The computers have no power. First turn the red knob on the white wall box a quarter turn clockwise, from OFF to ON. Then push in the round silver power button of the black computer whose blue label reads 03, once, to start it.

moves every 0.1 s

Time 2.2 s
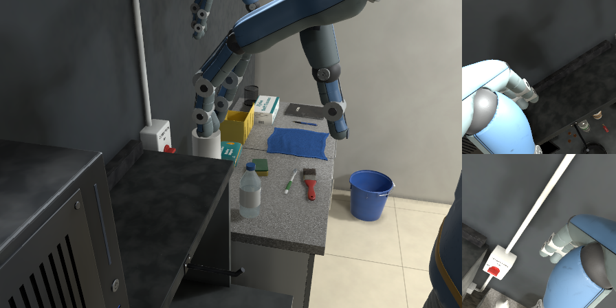C530 R499575550500600500403500525154t526483696i537667699m507668700r478668694e640498527 L516568392500600500597500475153t526517696i537333698m507332700r478331694e606538299

R502499501 L502498501
hold
Ri501500500m501500500r500484502
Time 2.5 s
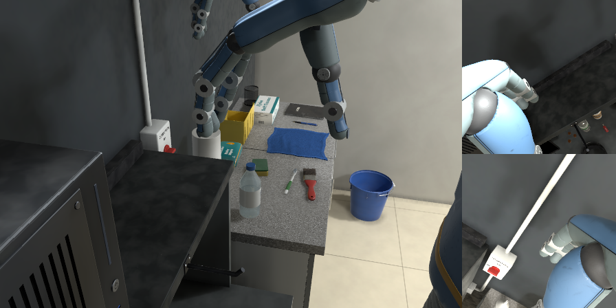C530 R499575550500600500403500525154t526483696i537667699m507668700r478668694e640498527 L516568392500600500597500475153t526517696i537333698m507332700r478331694e606538299

Ri503500500m502500500r500434490
Ri504500500m503500500r502406454
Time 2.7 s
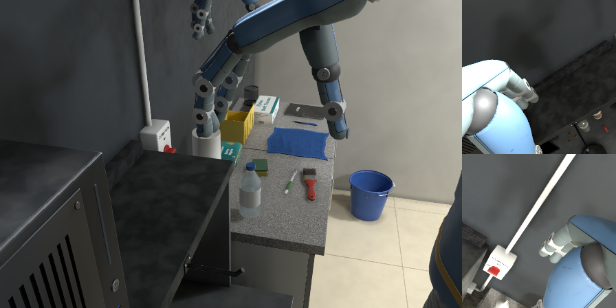C530 R499575550500600500403500525154t526483696i539667699m508668700r478624692e640498527 L516568392500600500597500475153t526517696i537333698m507332700r478331694e606538299

Rm503500500r504419417
Rr504462425
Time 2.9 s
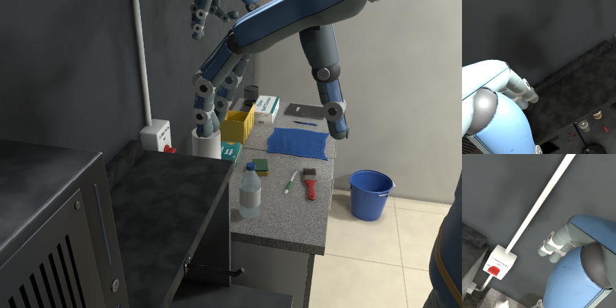C530 R499575550500600500403500525154t526483696i541667699m510668700r481566631e640498527 L516568392500600500597500475153t526517696i537333698m507332700r478331694e606538299

hold
Rr500500488
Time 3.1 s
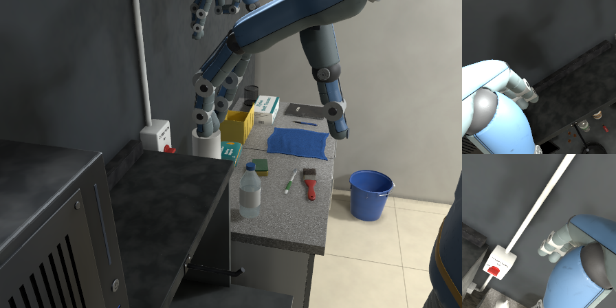C530 R499575550500600500403500525154t526482696i541667699m511668700r482565608e640498527 L516568392500600500597500475153t526517696i537333698m507332700r478331694e606538299

Rt500501500i501498501m500499500r500500497
R502500502498502501500t500505501i501494501m500495500
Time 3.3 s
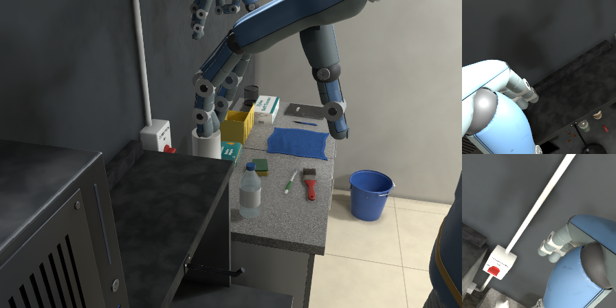C530 R499575550500600500403500525154t526482696i542666699m511667700r482565607e640498527 L516568392500600500597500475153t526517696i537333698m507332700r478331694e606538299

R502502502496505501500t500507502m500494500
R502505503492509502500t500508502i500494500m500488500
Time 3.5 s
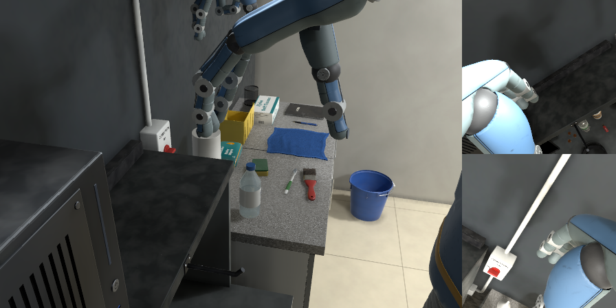C530 R499575550500600497404500529148t526487698i542661700m511663700r482565607e640498527 L516568392500600500597500475153t526517696i537333698m507332700r478331694e606538299

R502508503488513502500i500495500m500494500
R501512503486516502500t500509500i500488500m500489500
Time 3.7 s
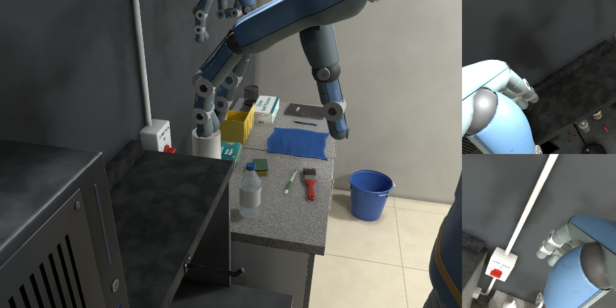C530 R499577550498599490407502536140t526491698i542657700m511657700r482565607e640498528 L516568392500600500597500475153t526517696i537333698m507332700r478331694e606538299

R501516503485517502500i500489500m500494500
R500520502485517502500i500489500m500488500
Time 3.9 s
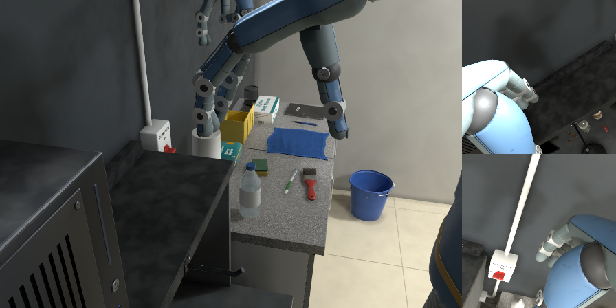C530 R498580549495598481411504546126t526498700i542648700m511651700r482565607e640498528 L516568393500600500597500475153t526517696i537333698m507332700r478331694e606538299

R500524501485518503500t500497499i500495500m500489500
R499525501485518503500t500487498i500489500m500488500
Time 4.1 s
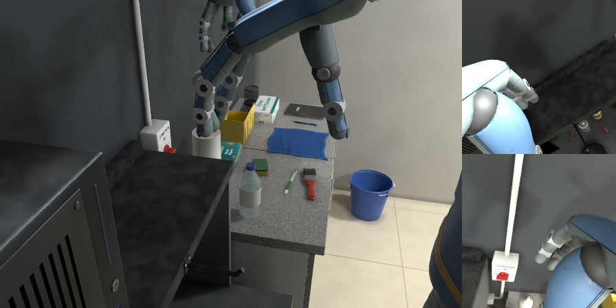C530 R498585549491596473417507555123t526495699i542644700m511643700r482565607e639499528 L516568393500600500597500475153t526517696i537333698m507332700r478331694e606538299

R500526500485518502500t500496500i500499500m501500500
R500526500486517502500t500511501i500498500m501500500r500500498
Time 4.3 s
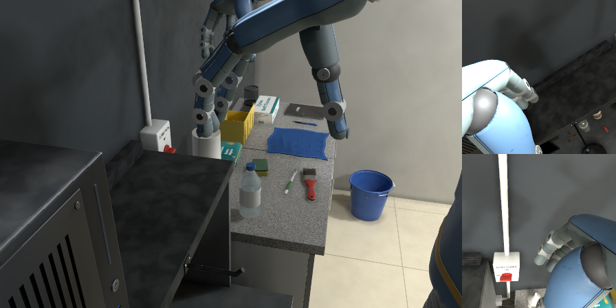C530 R497589548486593465423512562125t526491699i542641700m511642700r482565607e639499528 L516568392500600500597500475153t526517696i537333698m507332700r478331694e606538299

R500526501486517502500t500504500i500497500m500496500r500499500
R500527501486518502500t500507499i500489500m500488500r500500501
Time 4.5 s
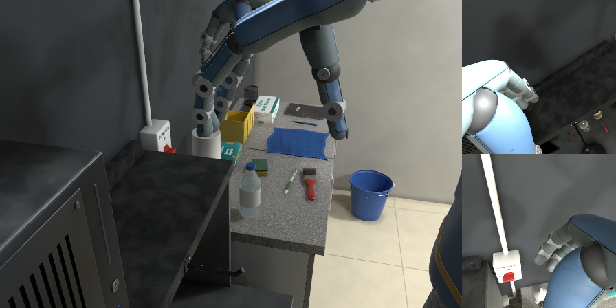C530 R496594548481589459429517569116t526497699i542639700m511639700r482564606e638499528 L516568392500600500597500475153t526517696i537333698m507332700r478331694e606538299

R500527500485518502500t500506499i500488500m500488500r500500501
R501527499485518502500i500488500m500488500
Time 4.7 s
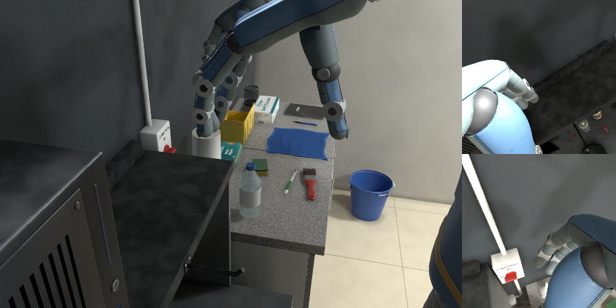C530 R496599547475584453437523575102t526503698i542630700m511631700r482565607e637500528 L516568392500600500597500475153t526517696i537333698m507332700r478331694e606538299

R501526499485517503500t500510500i500488500m500488500
R501526499486517503500t500510500i500488500m500488500
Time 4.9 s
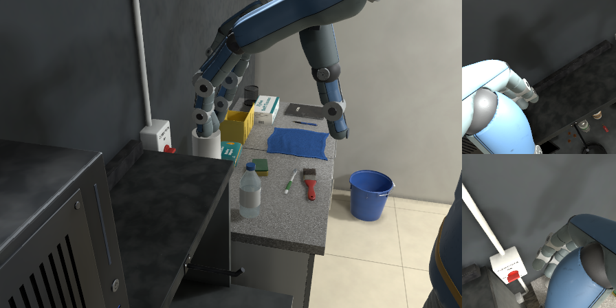C530 R495603547468579448445528578090t526507698i542623700m511623700r482565607e636500528 L516568392500600500597500475153t526517696i537333698m507332700r478331694e606538299

R500527499486517502500t500510500i500488500m500488500
R500528499485518502500t500510500i500487500m500488500
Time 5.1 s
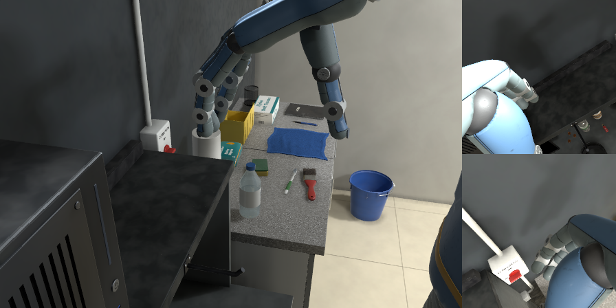C530 R494608546461574445453535581076t526514698i542615700m511616700r482565607e635501529 L516568392500600500597500475153t526517696i537333698m507332700r478331694e606538299

R500528499485518502500t500511500i500487500m500488500
R501527498485518502500t500511500i500489500m500488500
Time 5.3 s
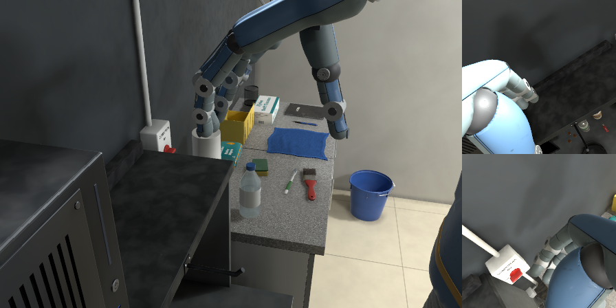C530 R493613546454568443461542582061t526521698i542607700m511608700r482565607e634502530 L516568392500600500597500475153t526517696i537333698m507332700r478331694e606538299

R501527498485517502500t500512500m500495500
R501527498485517502500t500513500m500496500
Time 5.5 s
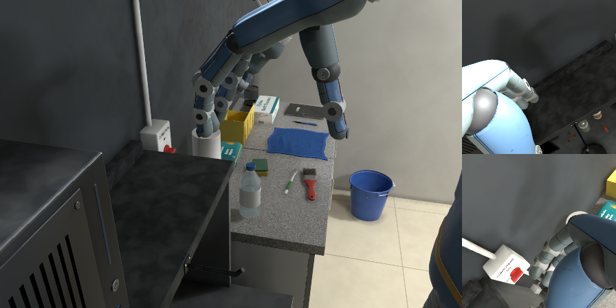C530 R493617545447562443469549582050t527527698i542603700m511604700r482565607e632503531 L516568392500600500597500475153t526517696i537333698m507332700r478331694e606538299

R501528498485517502500t500514500
R500527498485518502500t500514500
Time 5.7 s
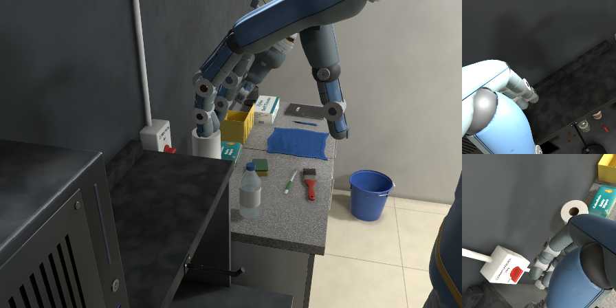C530 R492622544440556443477556580041t527536699i542602700m511603700r482565607e631504533 L516568392500600500597500475153t526517696i537333698m507332700r478331694e606538299

R501528497485518502500t500514500
R500527496485517502500t500507498i500496499m500497499r500500498
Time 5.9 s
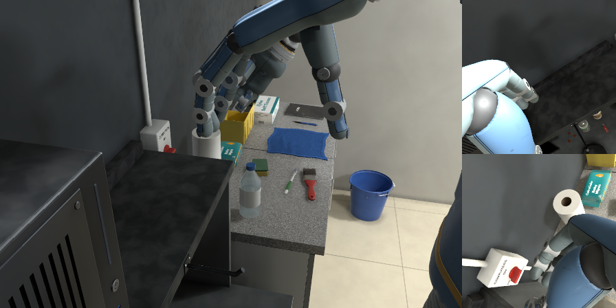C530 R491627544433550445485563576032t527544699i542602700m511602700r482565607e629506536 L516568392500600500597500475153t526517696i537333698m507332700r478331694e606538299

R501527496485517502500t500504500i500499500m500500499r499500500
R501528497485517502500t500502500m500501500r500500501
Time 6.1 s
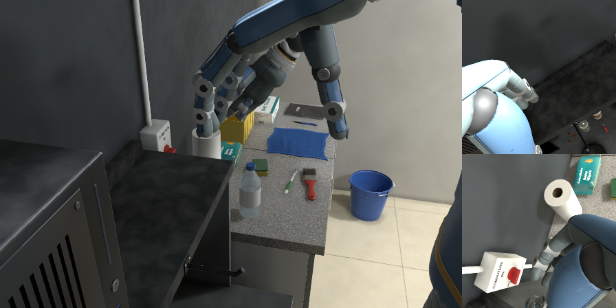C530 R490631543426544449491570571029t527546698i542600700m511601699r481565606e627508540 L516568392500600500597500475153t526517696i537333698m507332700r478331694e606538299

R501528496485517502500i500502500m500501500r500500501
R500528496485517502500
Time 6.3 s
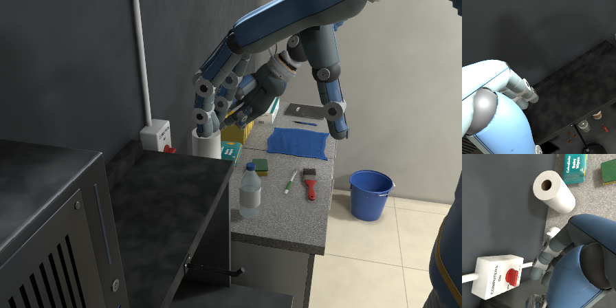C530 R490636542420538453498576565029t527547698i542601700m511602699r481565607e626511545 L516568392500600500597500475153t526517696i537333698m507332700r478331694e606538299

R500527496484517502500
R500527495484517502500
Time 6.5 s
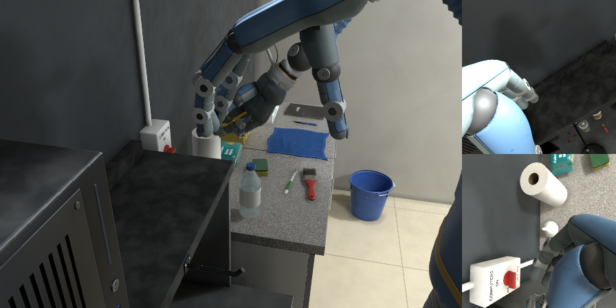C530 R489641542415533459503581558029t527547698i542602699m511602699r481565607e624515552 L516568392500600500597500475153t526517696i537333698m507332700r478331694e606538299

R500527495484517502500
R500527495485517502500
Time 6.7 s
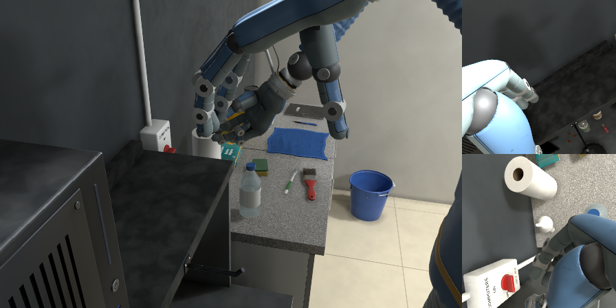C530 R488645541410528466508587549029t527547698i542602699m511602699r481565607e622520559 L516568393500600500597500475153t526517696i537333698m507332700r478331694e606538299

R500527495485517502500
R500526495484517502500
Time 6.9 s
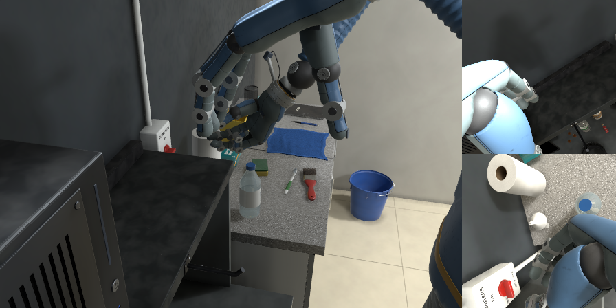C530 R488650540407524473512591541029t527547698i542602699m511602699r481565607e619526565 L516568392500600500597500475153t526517696i537333698m507332700r478331694e606538299

R500524494484516502500
R499521495484517503500
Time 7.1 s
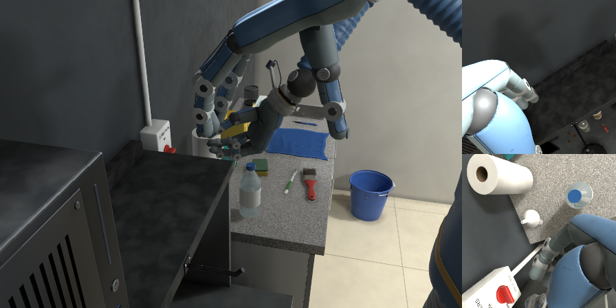C530 R487654540404521481515594530029t527547698i542602699m511602699r481565607e617533571 L516568392500600500597500475153t526517696i537333698m507332700r478331694e606538299

R500518495484516503500
R500516495484517503500
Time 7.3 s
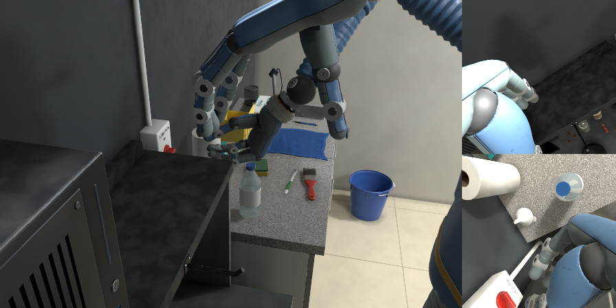C530 R486658539402518490516597520029t527547698i542602699m511602699r481565607e615539575 L516568392500600500597500475153t526517696i537333698m507332700r478331694e606538299

R501513496485516503500
R501510496486515503500
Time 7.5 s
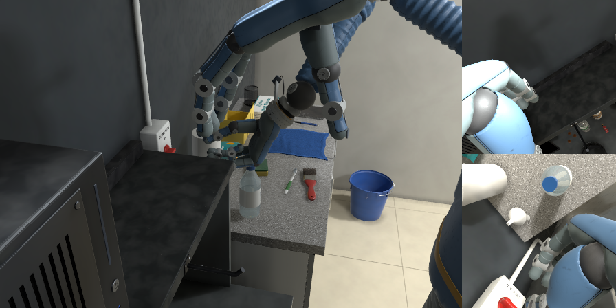C530 R486660539401516499515598509029t527548698i542602699m511602699r481565607e613545578 L516568392500600500597500475153t526517696i537333698m507332700r478331694e606538299

R501507497489512502500
R501504498492507501500
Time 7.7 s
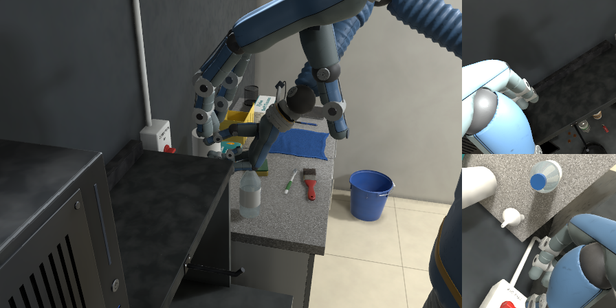C530 R486661539401514506515599502029t527548698i542602699m511602699r481565607e612549580 L516568392500600500597500475153t526517696i537333698m507332700r478331694e606538299

R501501500496503501500e495506498
hold
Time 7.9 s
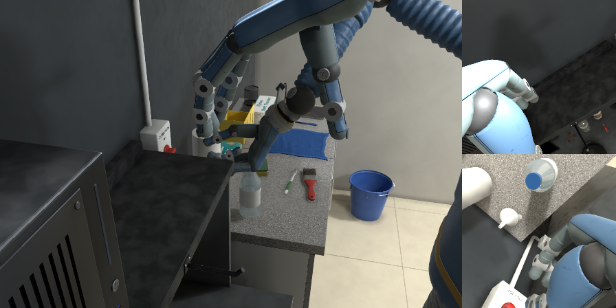C530 R486662538401514507514599499029t527548698i542602699m511602699r481565607e611550580 L516568392500600500597500475153t526517696i537333698m507332700r478331694e606538299

hold
R502498501
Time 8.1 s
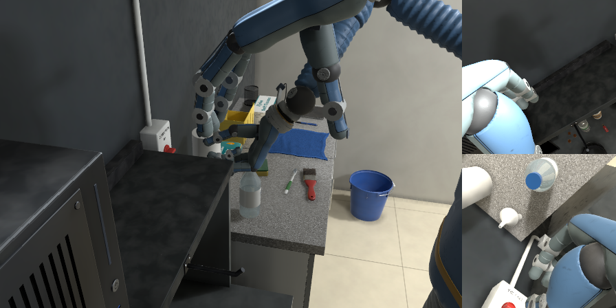C530 R486662538401514507514599499029t527548698i542602699m511602699r481565607e611550580 L516568392500600500597500475153t526517696i537333698m507332700r478331694e606538299

hold
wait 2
R503497501
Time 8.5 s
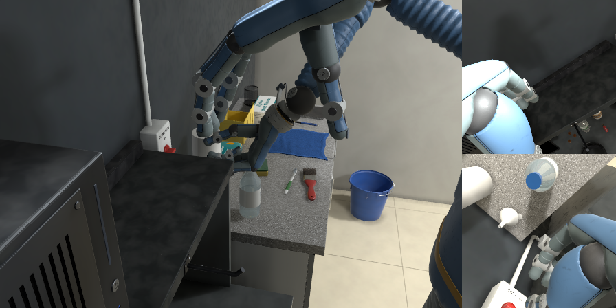C530 R486662538401514507514599499029t527548698i542602699m511602699r481565607e611550580 L516568392500600500597500475153t526517696i537333698m507332700r478331694e606538299

hold
hold
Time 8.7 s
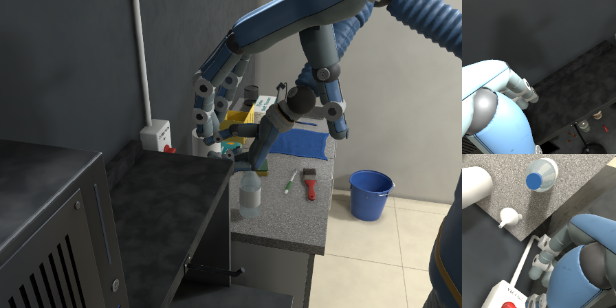C530 R486661538401514507514599499029t527548698i542602699m511602699r481565607e612549580 L516568392500600500597500475153t526517696i537333698m507332700r478331694e606538299

hold
R502499501
hold
R500499501
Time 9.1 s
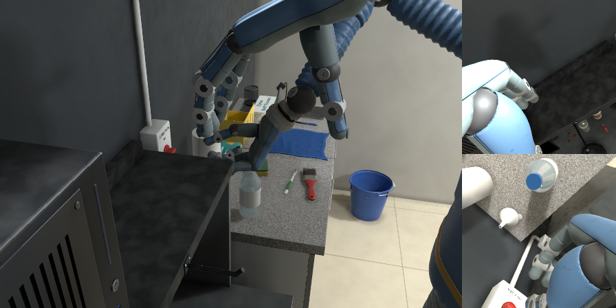C530 R486661539401514507514599499029t527548698i542602699m511602699r481565607e612549580 L516568392500600500597500475153t526517696i537333698m507332700r478331694e606538299

R488500501
R474502501
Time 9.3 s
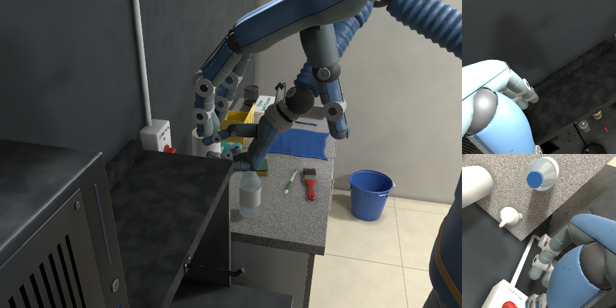C530 R484661539401514507514599499029t527548698i542602699m511602699r481565607e611550580 L516568392500600500597500475153t526517696i537333698m507332700r478331694e606538299

R461503501
R454505500
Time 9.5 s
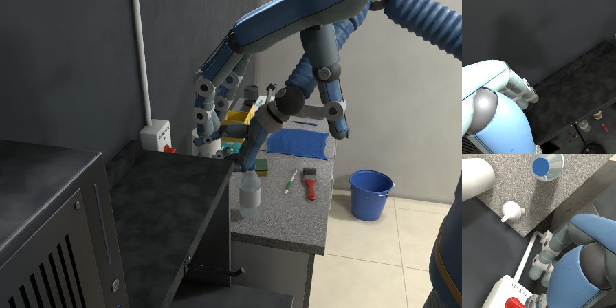C530 R476662539401514507514599499029t527548698i542602699m511602699r481565607e608551576 L516568392500600500597500475153t526517696i537333698m507332700r478331694e606538299

R453505500
R456504501
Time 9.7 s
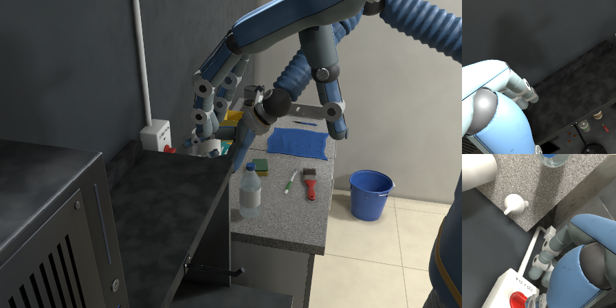C530 R467664539401514507514599499029t527548698i542602699m511602699r481565607e604553571 L515568392500600500597500475153t526517696i537333698m507332700r478331694e606538299

R465502502
R473501502t500505499i500497500m500497500
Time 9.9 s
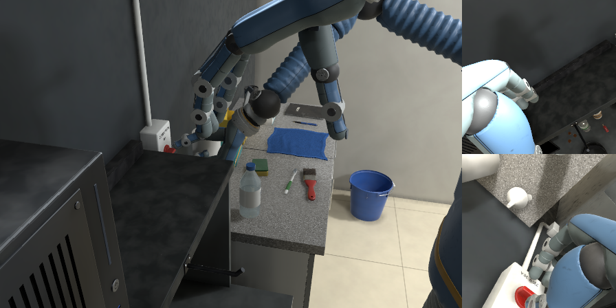C530 R460664539401514507514599499029t527548698i542602699m511602699r481565607e600555567 L515568392500600500597500475153t526517696i537333698m507332700r478331694e606538299

R483500502t500506499i500496500m500496500
R490500502t500505500i500496500m500496500
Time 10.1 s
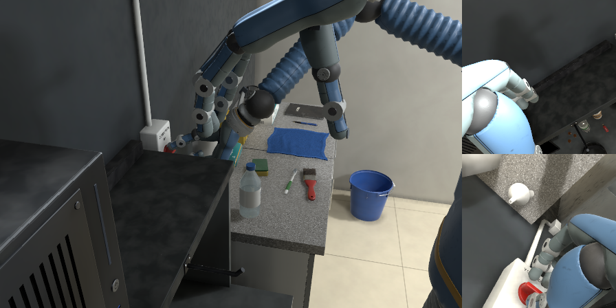C530 R457665539401514507514599499021t527552698i542599699m511599699r481565607e599557564 L516568392500600500597500475153t526517696i537333698m507332700r478331694e606538299

R495500501t499503500i500496500m500496500
R498500501t499503500i500496500m500496500
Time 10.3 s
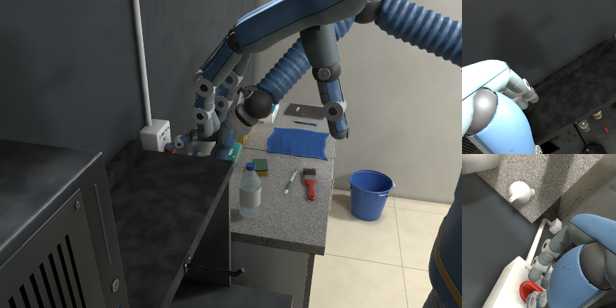C530 R456665539401514507514599499018t527553698i542597700m511597699r481565607e598557563 L516568392500600500597500475153t526517696i537333698m507332700r478331694e606538299

R501500501499500500500t500504500i500496500m500496500
R501499502498500500500t500504500i500495500m500496500
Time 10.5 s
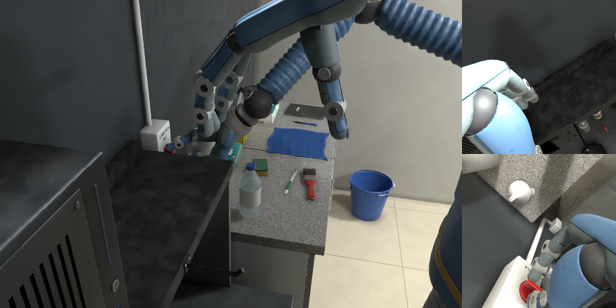C530 R456665539401514506514599499013t526555698i542594700m511594699r481565607e598558563 L516568392500600500597500475153t526517696i537333698m507332700r478331694e606538299

R501499502496501500500t500504500i500495500m500496500
R501500502495501500500t500504500i500495500m500496500
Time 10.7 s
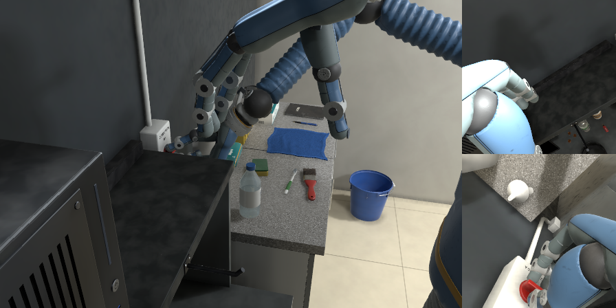C530 R456664539401514507514599496009t526557698i542591700m511592699r481565607e598558564 L516568392500600500597500475153t526517696i537333698m507332700r478331694e606538299

R501500502491501500500t500501500i500495500m500496500e498507502
R501500502488501500500t501505498i499498499m500498499r500500499
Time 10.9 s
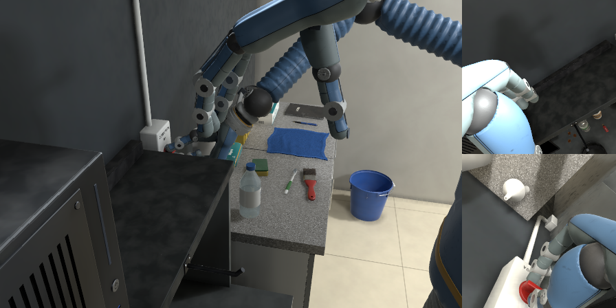C530 R456665539401514506513599491009t525556698i542589700m511591700r481565607e598558565 L516568392500600500597500475153t526517696i537333698m507332700r478331694e606538299

R501499502482502501500t503515495i498494497m499494497r500500496
R501499502476503501500t504526491i498491495m499490494r500500495
